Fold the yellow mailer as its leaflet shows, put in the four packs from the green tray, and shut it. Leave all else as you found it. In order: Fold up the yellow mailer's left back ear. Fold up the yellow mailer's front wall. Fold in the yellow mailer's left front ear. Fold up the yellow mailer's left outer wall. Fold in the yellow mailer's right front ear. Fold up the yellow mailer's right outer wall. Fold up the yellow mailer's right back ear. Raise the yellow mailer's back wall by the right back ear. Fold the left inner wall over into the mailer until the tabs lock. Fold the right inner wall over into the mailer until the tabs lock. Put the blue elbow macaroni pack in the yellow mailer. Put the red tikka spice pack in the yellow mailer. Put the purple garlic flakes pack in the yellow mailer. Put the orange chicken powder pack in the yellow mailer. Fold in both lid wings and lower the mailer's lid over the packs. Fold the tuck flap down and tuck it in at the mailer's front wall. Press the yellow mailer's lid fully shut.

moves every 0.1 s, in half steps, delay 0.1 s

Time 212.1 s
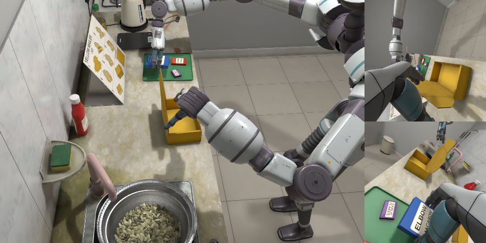C545 R471774638489599500495500400086t521504654i530611655m506611654e580695688 L493740505446582521468503405119t521514652i530370654m505370654e599732416

R540482405500492500500e505480506
R541490403498492499500e503486502
R543494404498492499500e497492498
R541488403499492502500e496488495
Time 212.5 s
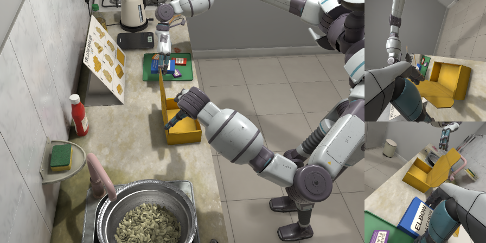C545 R480770617490599500500500400086t521504654i530611655m506611654e580691688 L493741505446582521468503405119t521514652i530370654m505370654e599732416

R545492401498492499500t501511500e490490490
R541490400498492499500e485488483
R537494400498494499500e480488477
R528492398497494500500e475488471
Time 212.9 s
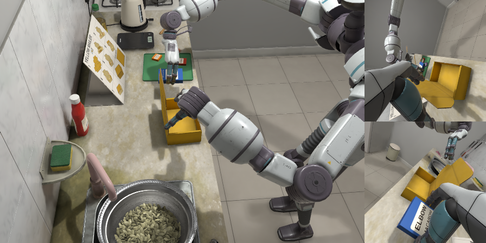C545 R490768596490599500506500400086t522505654i530611655m506611654e577688685 L493741505446582521468503405119t521514652i530370654m505370654e599732416

R525500395498492499500e466494462
R519504396500492500500e459496451
R513500394500492500500e459496446
R510500395499492502500e458498443
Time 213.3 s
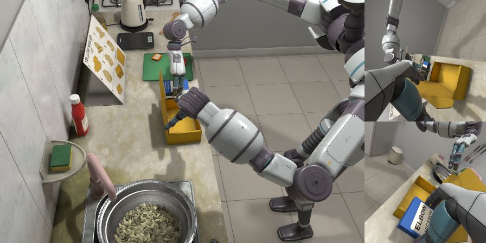C545 R495768573490599499511500401086t522505653i530611655m506611654e569686674 L493740505446582521468503405119t521514652i530370654m505370654e599732416

R513512401498494499500e459502441
R509534429498496499500
R504556458499498502500
R504578485e488540483
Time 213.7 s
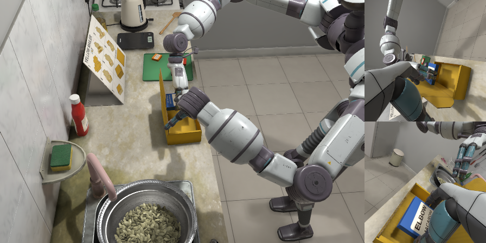C545 R497773554490600499515500401086t522505653i530611655m506611654e562690664 L493740504446582521468503405119t521514652i530370654m505370654e599732416

R498576499e493538490
R499566502e496536492
R502558501e498534496
R501542498e498524496
